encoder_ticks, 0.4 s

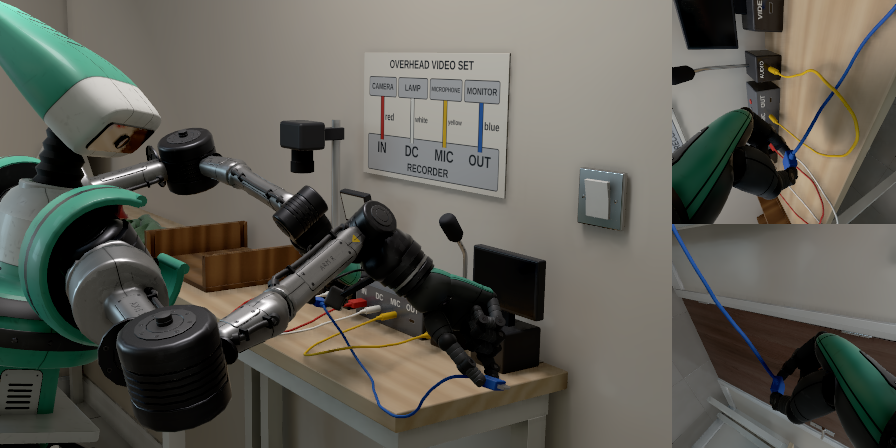R joints 132 105 -108 131 48 -82 -6, 423 -502 978, 1 -73 -69, 96 19 -19, 8, tips 14 30 124, 16 60 125, 7 45 63, -10 43 56, -22 42 51. L joints 118 -4 -99 89 68 -109 54, 473 -48 961, 3 71 -70, -96 22 19, 6, tips 14 -32 124, 16 -62 125, 6 -45 64, -10 -42 57, -22 -42 52. Torso joints 184. Base. Camera -298 -1301 1351, 53 83 -18, 84 -54 0
3550,3246,821,3541,2595,1114,1981,8,14,30,124,16,60,125,7,45,63,-10,43,56,-22,42,51,3388,2001,924,3057,2818,807,2665,6,14,-32,124,16,-62,125,6,-45,64,-10,-42,57,-22,-42,52,184,0,0,2048

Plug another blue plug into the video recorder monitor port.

3547,3204,809,3528,2706,1247,1906,0,16,45,120,18,46,120,7,45,63,-10,43,56,-21,42,51,3372,2118,939,3169,2728,955,2560,0,16,-41,122,17,-52,122,6,-45,63,-10,-43,55,-22,-42,51,184,0,0,2048
